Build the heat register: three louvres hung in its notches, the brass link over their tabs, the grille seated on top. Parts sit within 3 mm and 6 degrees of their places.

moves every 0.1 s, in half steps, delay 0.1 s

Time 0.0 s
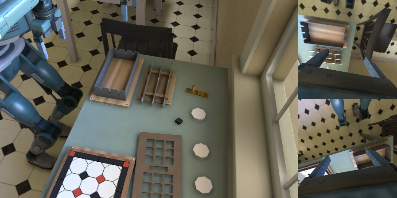C549 R420655438500600500530500596110e385610372 L485653499499600500528500596110e445610560

hold
B504500506
B514500521
B525500538
B531500547
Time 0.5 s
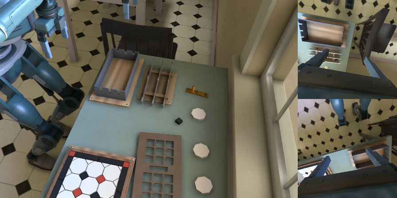C549 R425654440500600500526500597110e390610372 L487653503500600500525500597110e445610562

B528499542
B517499526
hold
B500501501
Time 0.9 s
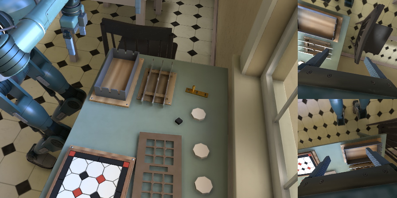C549 R440655445499600500516500599110e414610375 L496653514499600499514501599110e447610569

B500500501
B502500504
B504500506
B505500507
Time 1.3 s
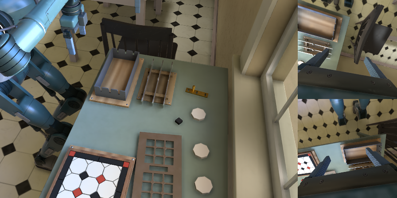C549 R440655446500600500515500599110e415610375 L495653515499600500514500599110e447610570

B506500509
B507500510
B507500511
B508499512
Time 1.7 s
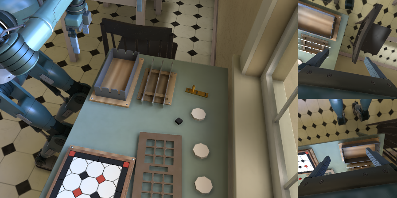C549 R444655448500600500512500599110e420610376 L497653518499600500511501599110e447610572

B508499513
B509500514
B510500514
B510500515
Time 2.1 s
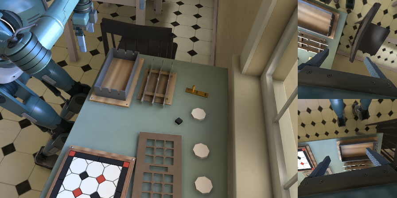C549 R449655450500600500508500600110e428610378 L499653523499600500507500600110e447610574

B510500516
B511500517
B511499517
B511499517
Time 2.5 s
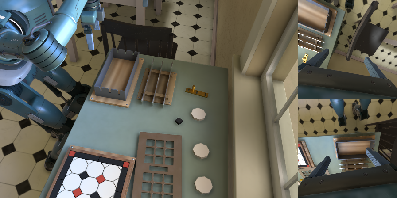C549 R455655454500600500504500600110e437610381 L502653529499600499503501600110e447610578

B511500517
B511500516
B511500516
B511500516
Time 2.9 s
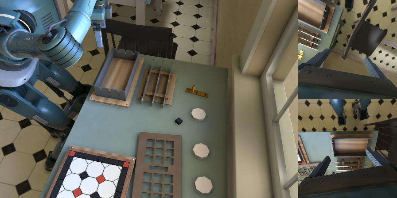C549 R461655458500600500499500600110e447610384 L504653535499600499498501600110e447610581

B510500516
B510499516
B509499515
B509500514
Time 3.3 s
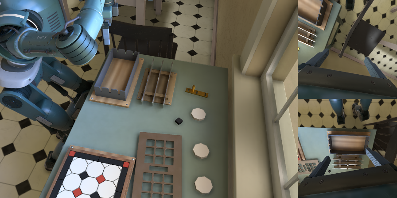C549 R467655462500600500494500600110e456610387 L506653541499600499493501600110e447610584

B508500512
B508500511
B507500511
B506500510
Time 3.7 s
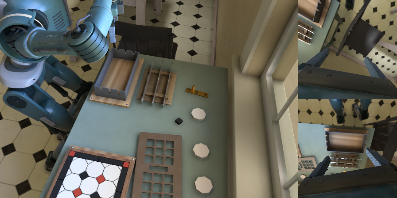C549 R471655465500600500490500600110e463610390 L507653546499600499489501599110e446610587

B505500508
B504500507
B504499505
B503499504
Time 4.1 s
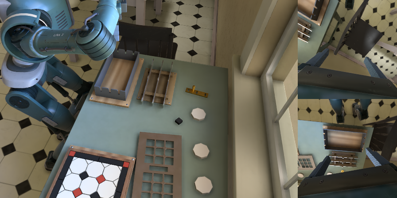C549 R473655467500600500488500599110e468610392 L507653549499600499487501599110e446610589

hold
B500500501
hold
hold
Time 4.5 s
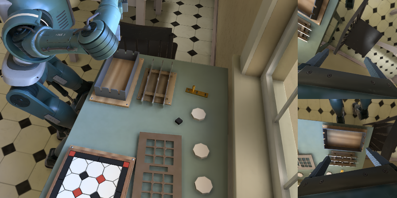C549 R474655468500600500487500599110e469610393 L508653549499600499486501599110e446610589

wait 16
R505502499500504500460
R511506497501510498460
R518512492500518496460
R527518490500526496460
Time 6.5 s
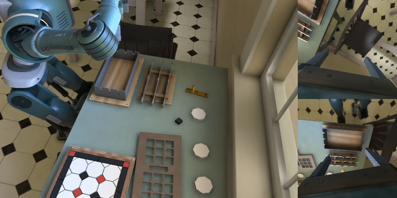C549 R475655467500600500491500600102e469611393 L508653549499600499486501599110e446610589

R534522490499532495460
R538524488500536493460
R539524486500538493460
R537524485500538493460
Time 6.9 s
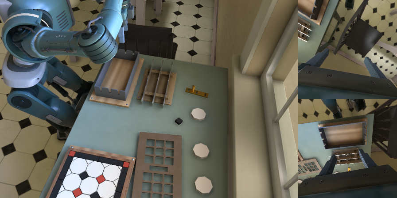C549 R482660465504600499513500599066e469612391 L508653549499600499486501599110e446610589

R539524486498536492500
R539524486497536493500e500500500
R536522486497536493500
R536522486497536493500
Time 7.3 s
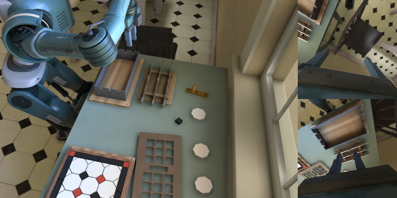C549 R490665462509600496539500592030e469614390 L508653549499600499486501599110e446610589

R536524486497536493500
R537524485496538495500
R537522485496538495500
R537524485496536495500
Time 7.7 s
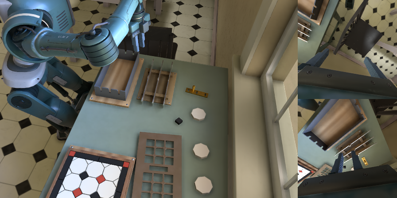C549 R497670459511599491563500578026e470615391 L508653549499600499486500599110e446610589

R537524485496536495500
R537524485494536494500
R536522486494536494500
R534524485495536497500
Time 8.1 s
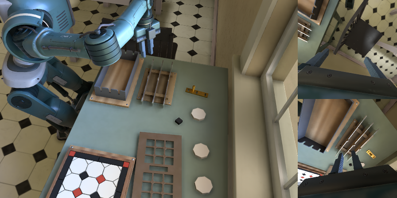C549 R505675456511598484581500558026e472616394 L508653549499600499486500599110e446610589

R535524484495536497500e510504518
R535524484493536496500e511502521
R534522485493536496500e512504523
R534524485494536499500
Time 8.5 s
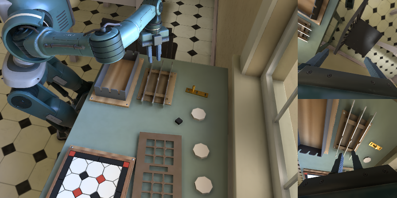C549 R513680452508597477594500534026e475618398 L508653549499600499486500599110e446610589

R534524485494538499500
R534524485494538499500
R534526485494536499500
R534530485493534500500
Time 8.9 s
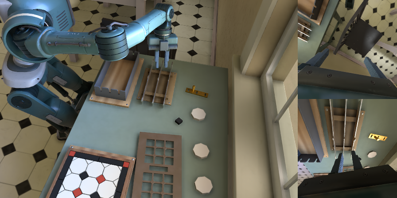C549 R520685449502596471600500507026e477620403 L508653549499600499486500599110e446610589

R530534488495532501500
R527538490496530500500
R518536492497520498500
R509530496498510499500
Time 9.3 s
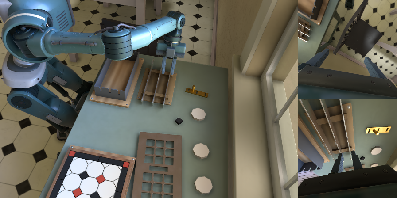C549 R527693447494594467598501483026e480625409 L508653549499600499486500599110e446610589

R503516499
R500506500
R500500500
hold
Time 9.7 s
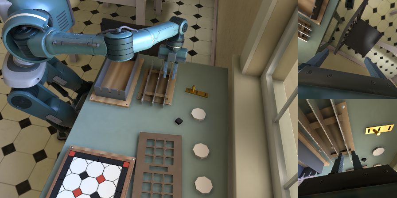C549 R528697446493594467598500478026e481628410 L508653549499600499486500599110e446610589

hold
R501508498500498500500
R499518497
R499532495500498500500
R499542495498498499500
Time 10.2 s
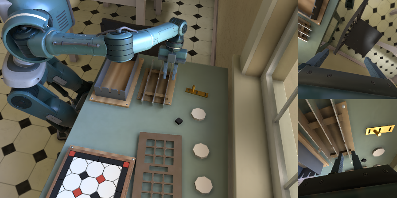C549 R528698446493594467598500479026e481629410 L508653549499600499486501599110e446610589

R498546496
R498542499500498500500
R501532498
R501524498
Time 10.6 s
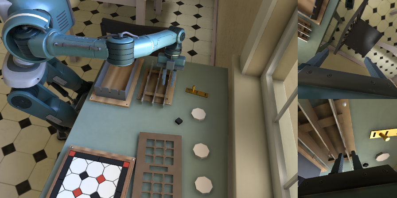C549 R527707445494594466598500481026e482633410 L508653549499600499486501599110e446610589

R500512500
hold
hold
R500500500500500500474
hold
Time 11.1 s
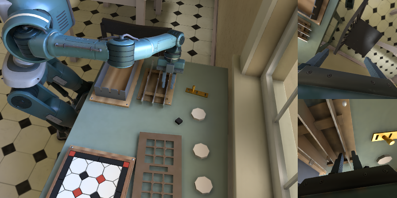C549 R527711445494594466598500481026e482635411 L508653549499600499486501599110e446610589

hold
hold
hold
R502500501
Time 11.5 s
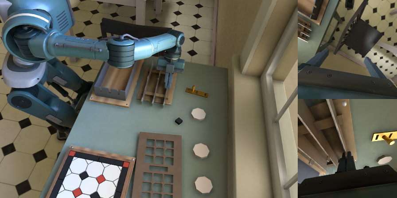C549 R527711445494594466598500481003e482635411 L508653549499600499486501599110e446610589

hold
hold
R500488500
R500472500
R500446500
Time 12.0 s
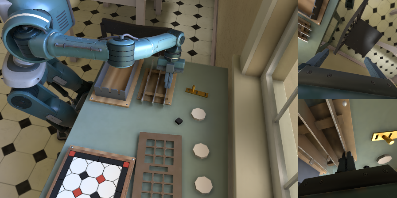C549 R527709445494594466598500481003e482634411 L508653549499600499486500599110e446610589

R497426501
R486416503
R470424508499500502500
R443444510e486460477
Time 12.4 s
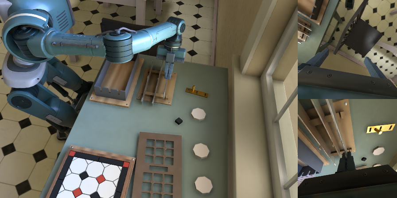C549 R525694445494594466598499481003e481628408 L508653549499600499486501599110e446610589

R417468514497500501500e485466475
R404486517496500502500
R397496520496502502500
R397500520496502502500
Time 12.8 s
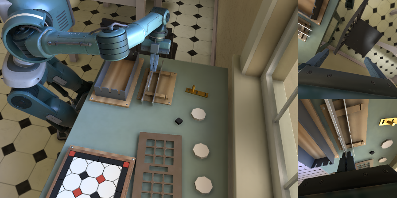C549 R508688448493593464598500481003e478621403 L508653549499600499486501599110e446610589

R398502519
R404504517497500501500
R416506515497500501500
R442510512
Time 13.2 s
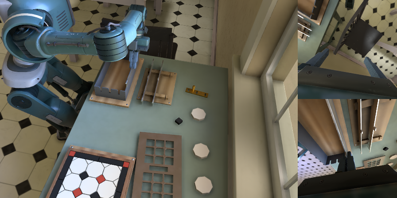C549 R487689452493592462598499481003e476619401 L508653549499600499486501599110e446610589

R467512508499502502500e503496511
R486510503e502498508
hold
hold
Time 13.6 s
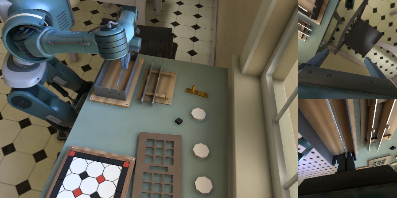C549 R481691453492592461598500480003e477619402 L508653549499600499486501599110e446610589

hold
hold
R502506504
R503514507503500499500
R503524507
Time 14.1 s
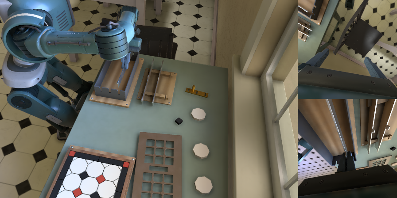C549 R482692454492592462598500480003e477619402 L508653549499600499486500599110e446610589

R502530501
R500530500
R501524503
R501516505
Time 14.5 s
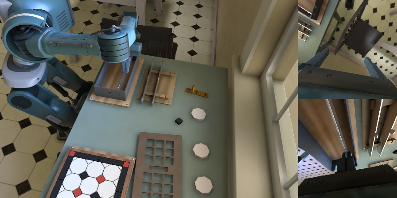C549 R482698454492592462598500480003e478623403 L508653549499600499486500599110e446610589

R501510505503500499500
R500512504505500499500
R499518502508500498500
R500522500507500500500
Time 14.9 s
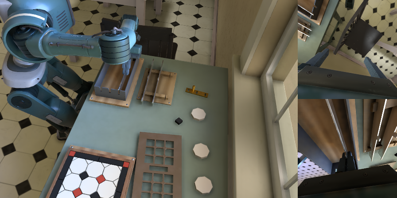C549 R482702455493593465598500480003e479625404 L508653549499600499486500599110e446610589

R501524498505500499500
R499520497
R501516498500500500500
R500508500
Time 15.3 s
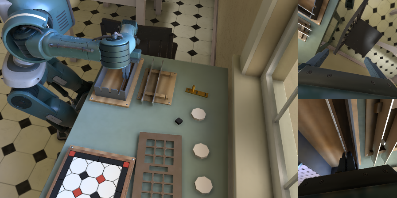C549 R482706454494594468598500480003e478627402 L508653549499600499486501599110e446610589

hold
hold
R500500500500500500511
hold
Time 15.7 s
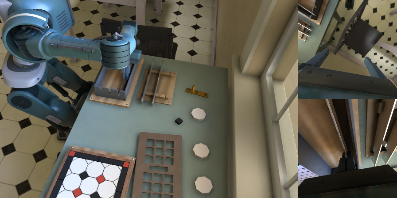C549 R482707454493594467598500480004e479628402 L508653549499600499486501599110e446610589

hold
hold
R500500500
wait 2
R500486500
R500470500
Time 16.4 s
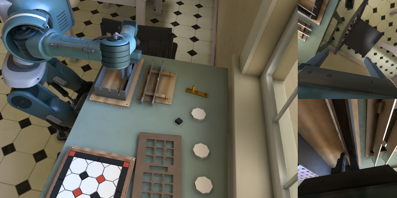C549 R482707454493594467598500480014e479628402 L508653549499600499486501599110e446610589

R505448499
R515436498500500500512
R543444491e489468491
R574464486
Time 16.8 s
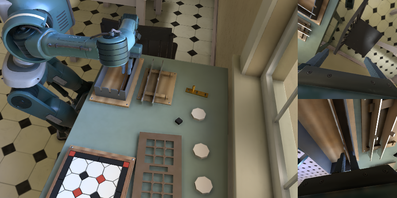C549 R483698454493594467598500480018e477623400 L508653549499600499486501599110e446610589

R593488481
R606504479
R604512478
R593516481
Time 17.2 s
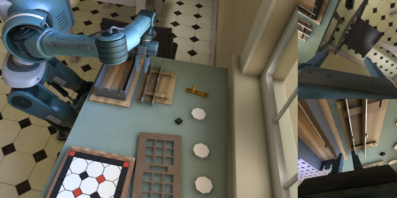C549 R502693450493594467598501480026e477622401 L508653549499600499486500599110e446610589

R566518486
R537520492
hold
R503506499
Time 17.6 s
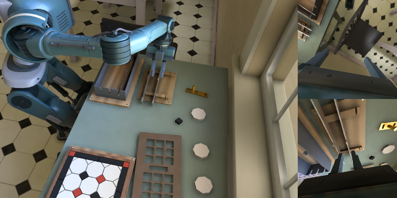C549 R516697447493594467598501480026e479626404 L508653549499600499486500599110e446610589

hold
hold
R500500500
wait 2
R502512501
R502528501498498499500
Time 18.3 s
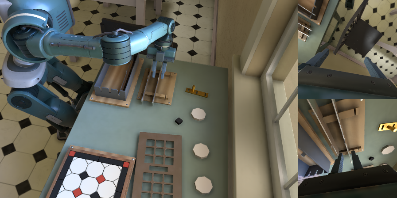C549 R516698447493594467598500480026e479626405 L508653549499600499486501599110e446610589

R502544501
R500548500
R500544500
R500534500
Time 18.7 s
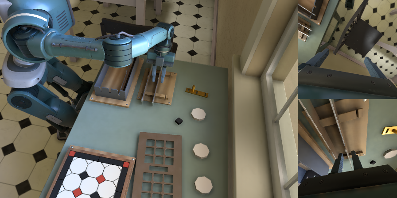C549 R516705447494594466598500481026e480630406 L508653549499600499486501599110e446610589

R500518500
R500506500
hold
R499500502500500500474
hold
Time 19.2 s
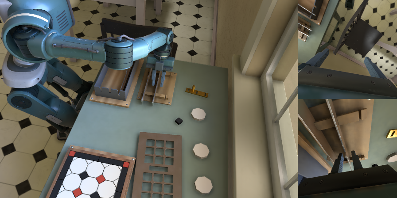C549 R517710447494594466598500481026e481633406 L508653549499600499486501599110e446610589

R500500500
hold
hold
hold
